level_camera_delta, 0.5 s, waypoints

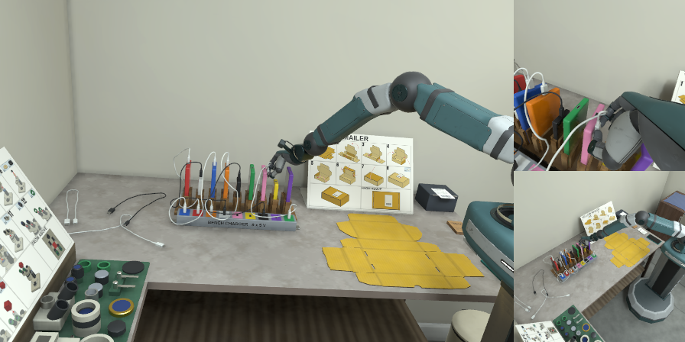R 91 551 1370, -52 85 0, -8 -4 100, 2, tips 17 35 106, 18 59 108, 6 45 63. Base. Camera 707, 4 37 93, 100 -10 0

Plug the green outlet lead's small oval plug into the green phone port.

R504490501500499499498t502512494i502489494m500500501 B500500501
